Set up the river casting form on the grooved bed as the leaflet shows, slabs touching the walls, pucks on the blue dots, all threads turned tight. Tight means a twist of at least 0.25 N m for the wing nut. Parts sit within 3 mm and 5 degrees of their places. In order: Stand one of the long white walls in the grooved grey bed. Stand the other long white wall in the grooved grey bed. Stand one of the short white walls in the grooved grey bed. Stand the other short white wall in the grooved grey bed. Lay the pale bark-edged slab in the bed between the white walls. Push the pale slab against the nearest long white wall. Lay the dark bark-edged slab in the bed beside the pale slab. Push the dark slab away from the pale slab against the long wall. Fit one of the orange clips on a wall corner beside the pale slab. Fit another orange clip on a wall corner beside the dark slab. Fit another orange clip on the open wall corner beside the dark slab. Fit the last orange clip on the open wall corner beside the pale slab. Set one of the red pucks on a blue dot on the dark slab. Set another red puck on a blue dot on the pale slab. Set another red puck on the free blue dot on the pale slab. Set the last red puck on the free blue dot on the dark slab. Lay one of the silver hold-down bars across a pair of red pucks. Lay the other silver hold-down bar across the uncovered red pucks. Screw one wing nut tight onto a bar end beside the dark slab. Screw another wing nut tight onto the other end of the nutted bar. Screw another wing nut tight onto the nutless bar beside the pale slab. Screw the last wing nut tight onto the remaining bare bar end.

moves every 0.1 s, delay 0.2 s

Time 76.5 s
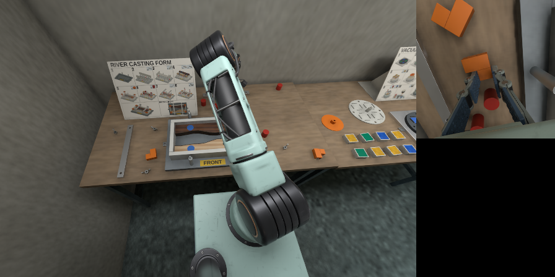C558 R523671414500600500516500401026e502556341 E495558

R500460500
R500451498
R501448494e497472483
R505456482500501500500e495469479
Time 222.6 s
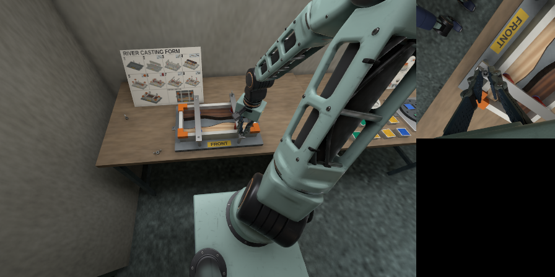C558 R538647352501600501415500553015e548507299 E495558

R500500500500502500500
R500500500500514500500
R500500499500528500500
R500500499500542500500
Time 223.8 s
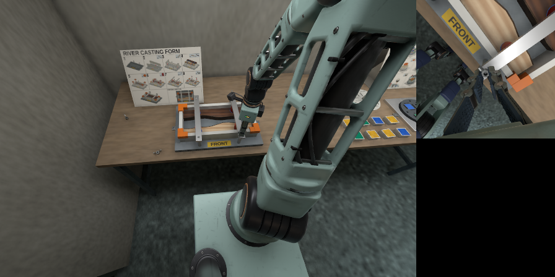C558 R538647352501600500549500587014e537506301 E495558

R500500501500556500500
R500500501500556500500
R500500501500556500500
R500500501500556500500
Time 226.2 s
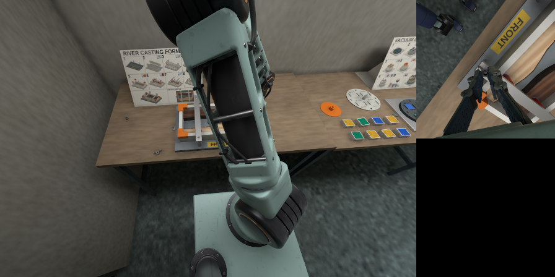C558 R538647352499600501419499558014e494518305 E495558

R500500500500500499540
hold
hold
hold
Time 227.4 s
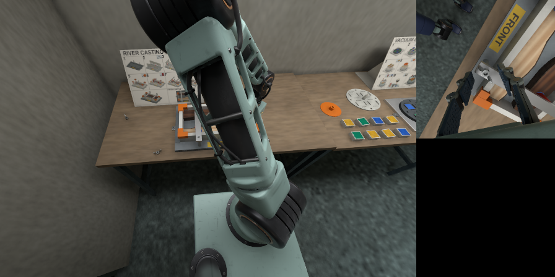C558 R538647352500600501420500560054e493518305 E495558

R500500500499470500500
R500500501499456500500
R500500500500446501500
R500499500500443501500
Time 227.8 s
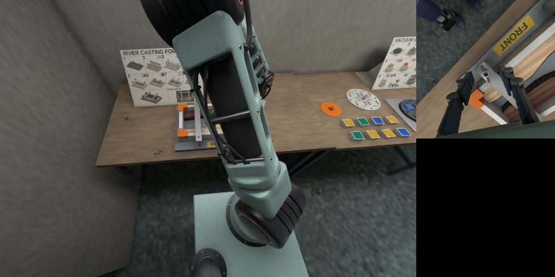C558 R538647352500600500405500532054e496516305 E495558

R500499500500442500500
R499499500500441500500
R500500500500441500500
R501500500500442500500
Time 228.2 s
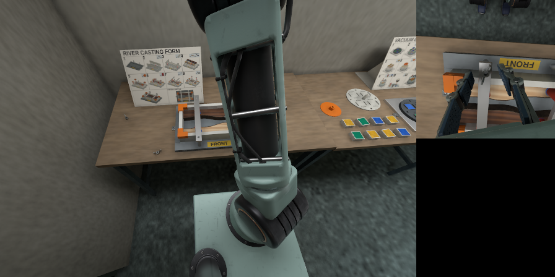C558 R538647352500600500421500439054e508510303 E495558

R500500500500442500500
R499500500500442500500
R500500500499442501500
R500500500499441500500
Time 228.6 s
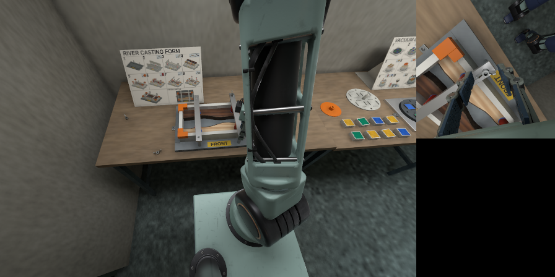C558 R538647352501600501485501401054e515508302 E495558

R500499500500442500500
R500499499500442500500
R500500500500442500500
R500500500499440501500
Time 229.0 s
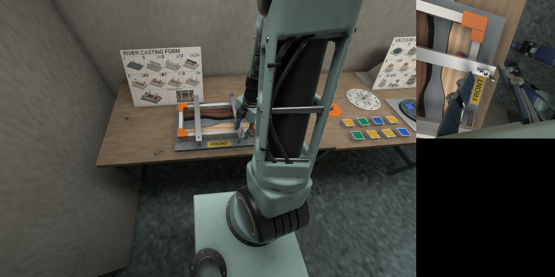C558 R538647352501600501574500433054e524506301 E495558

R500500500499441500500e511499500
R500500500500441500500
R500500499500442500500
R501500500500442500500
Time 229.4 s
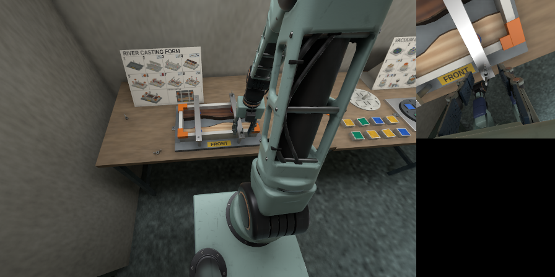C558 R538647352501600501599499516054e529506301 E495558

R500500500499441500500
R499500500499442500500
R500500500500441500500
R501500500500442501500
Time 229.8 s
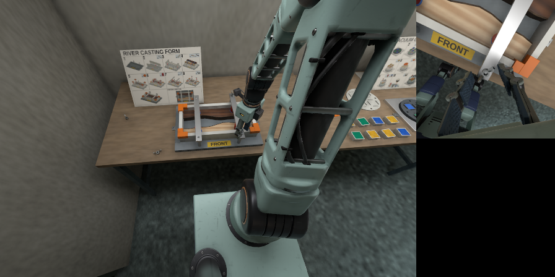C558 R538647352501600500559499581054e533506300 E495558

R500500500500442500500
R500500500500441500500
R500500500499443500500
R500500500500452500500e508501500
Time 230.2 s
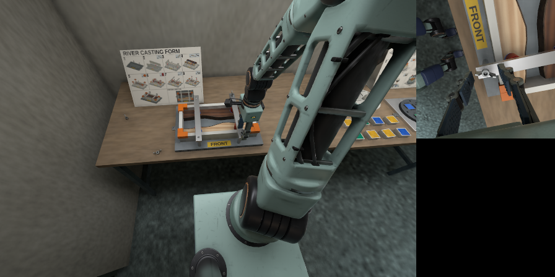C558 R538647352501600501464500593054e541506300 E495558

R500501500500462500500
R500500500500479500500
hold
R500500500
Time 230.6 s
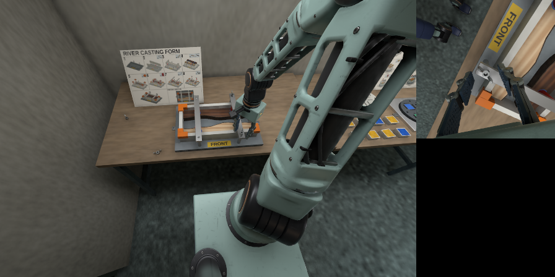C558 R538647352501600501420500560054e544507300 E495558

hold
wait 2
R500500500500500500460
R500500500500500500460
R500500500500500500460
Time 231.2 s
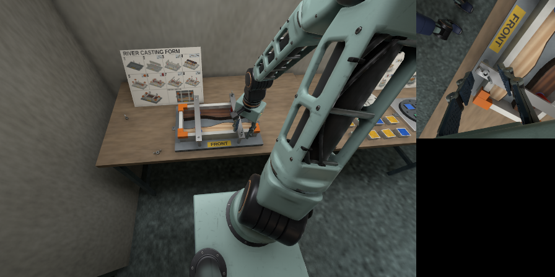C558 R538647352501600501420500560054e544507300 E495558

R500500500500500500460
R500500500500500500469
hold
hold
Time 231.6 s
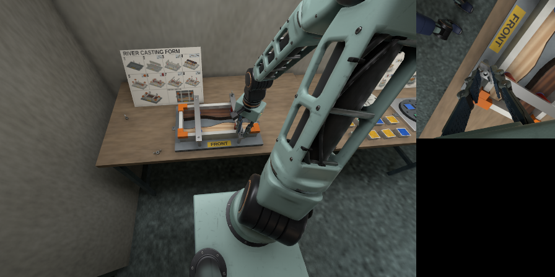C558 R538647352501600501420500560015e544507300 E495558

hold
R500500500500508500500
R500500500500521500500
R500500500500535500500
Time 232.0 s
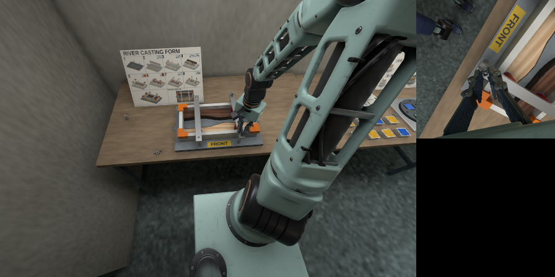C558 R538647352501600501421500561014e544507300 E495558

R500500500500547500500
R500500500500554500500
R500500500500555500500
R500500500500556500500
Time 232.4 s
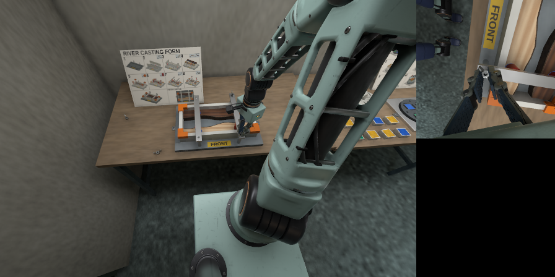C558 R538647352501600500467500594014e539506300 E495558

R500500500500555500500
R500500500500555500500
R500500500500555500500
R500500500500556500500
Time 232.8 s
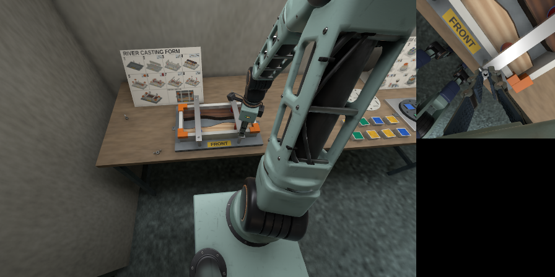C558 R538647352500600500539500592014e536506301 E495558

R500500500500556500500
R500500500500556500500
R500500500500556499500
R499500500500555499500
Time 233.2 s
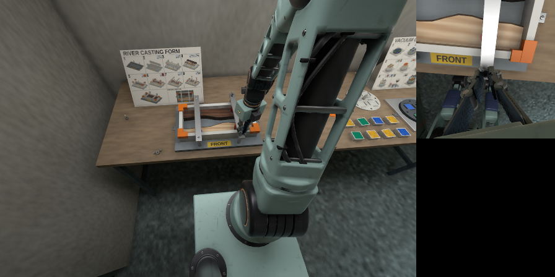C558 R538647352500600500597500523014e529506301 E495558

R499500500500556500500
R499500500500555500500
R499500500500556500500
R499500500500555500500
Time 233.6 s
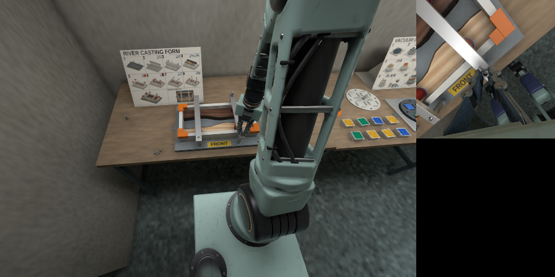C558 R538647352500600500582500443014e524507302 E495558

R499500500500556500500
R499500500500556500500
R499500500500555500500
R499500500500555500500
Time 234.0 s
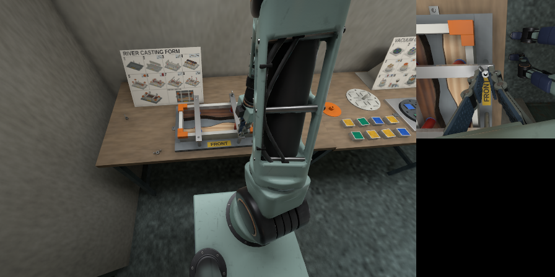C558 R538648352500600500523500403014e519508302 E495558

R499500500500555500500e478506502
R499500500500557500500
R499500500499555500500
R499500500499555500500
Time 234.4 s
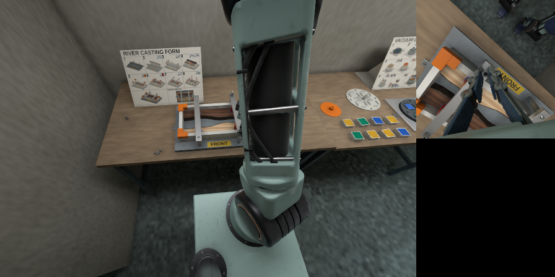C558 R538648352499600501443500418014e511509303 E495558

R499500500500555499500
R499500500500555499500
R499500500500555500500
R500500500500550500500
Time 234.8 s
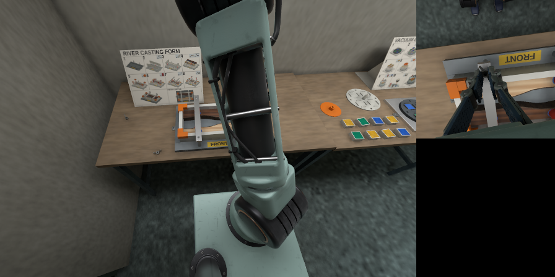C558 R537648352500600501400500497014e499514304 E495558

R500500500499542500500e475516504
R500500500500529500500e476517504
R500500500500513500500
hold
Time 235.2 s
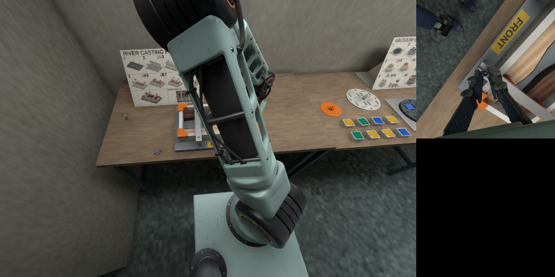C558 R537648352499600500421499562014e489520306 E495558

hold
R500500500500499500540
hold
hold
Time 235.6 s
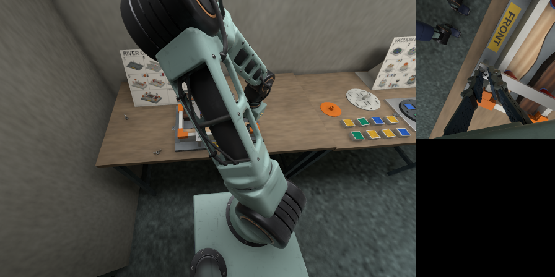C558 R538648352499600500425499566014e489521306 E495558

hold
hold
hold
R500500500500498500500
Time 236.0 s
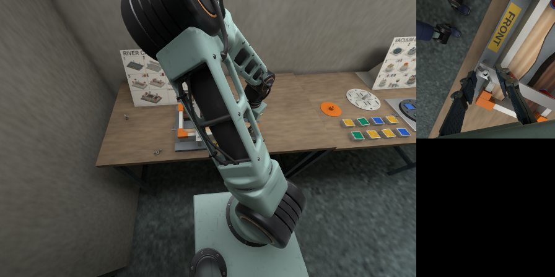C558 R538648352499600500425499566049e489521306 E495558

R500500500500486500500
R500500500500471500500
R500499500500456500500
R500500500500446500500
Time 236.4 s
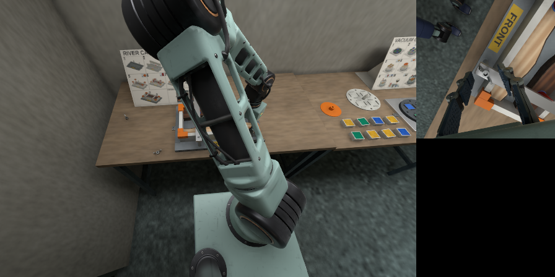C558 R538648352499600500419499559054e490520306 E495558

R500500500500442500500
R500500500500441500500
R500500500500440500500
R500500500500440500500
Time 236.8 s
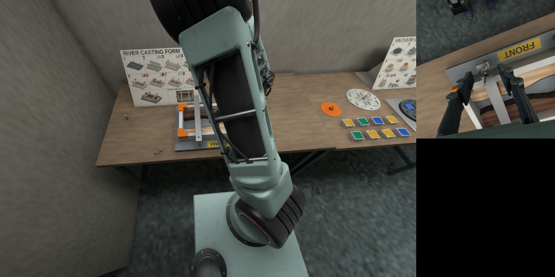C558 R538648352499600500403499478054e502513304 E495558

R500499500500442500500
R500499500500441500500
R500500500500442500500
R500500500500441501500
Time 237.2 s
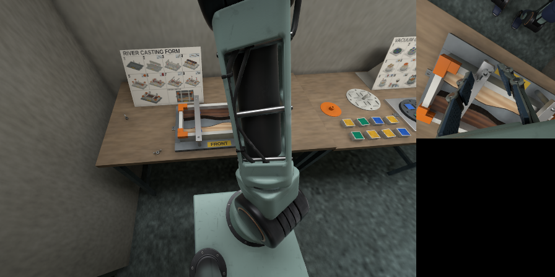C558 R538647352500600500456500410054e511509303 E495558

R500500500500442501500
R500500500500442500500
R500500499500441500500
R500500500500442500500
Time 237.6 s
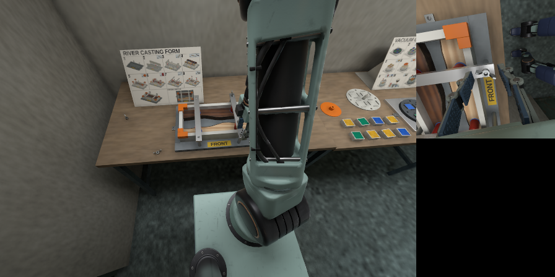C558 R538647352500600501532501405054e518508302 E495558

R500500500500442500500
R500500500500442500500
R500500500500441500500e511499499
R500500500499442500500
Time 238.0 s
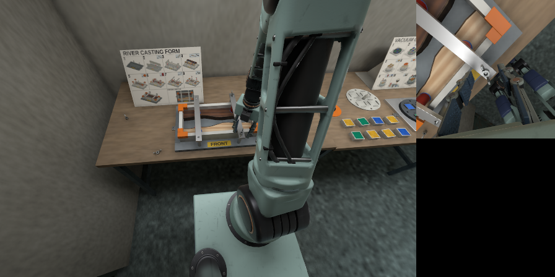C558 R538647352500600501597500475054e526506301 E495558

R500500500499441500500
R500500500500441500500
R500500500500443500500
R500500500500441500500
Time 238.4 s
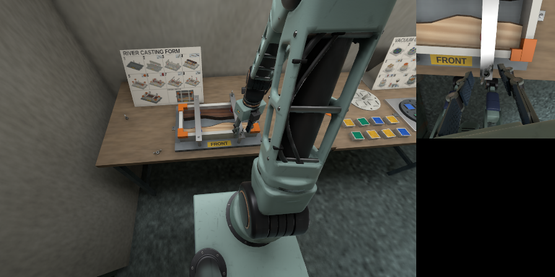C558 R538647352500600500581500559054e531506301 E495558

R500500500500440501500
R500500500500441501500
R500500500500442500500
R500500500500443500500
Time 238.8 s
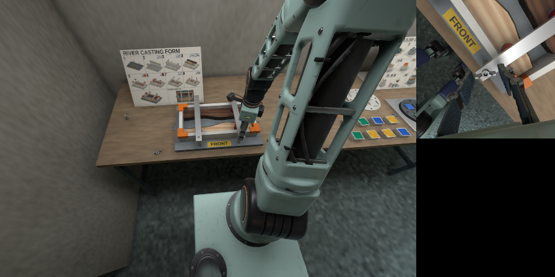C558 R538647352500600500505500600054e537506300 E495558

R500500500500452500500
R500500500500463500500
R500500499500480500500
R500500500500494500500
